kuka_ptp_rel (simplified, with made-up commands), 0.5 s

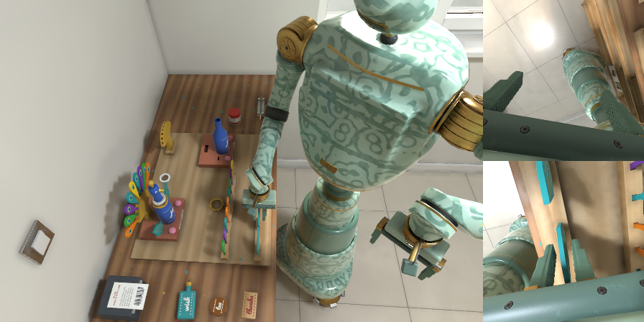R joints 1 12 -30 103 45 -106 24, 326 -118 78, 13 11 -98, 66 -75 0, 23. L joints 112 73 -110 138 126 -103 96, 291 289 386, 0 0 -100, 0 -100 0, 110. Torso joints 562. Base. Camera 709 253 1126, -39 -45 -80, -71 70 -5

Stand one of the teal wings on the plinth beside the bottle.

R: PTP_REL {A1 0.08, A2 -0.05, A3 -0.06, A4 -0.20, A5 -0.09, A6 0.11, A7 -0.04}
R: GRIP(6.2)
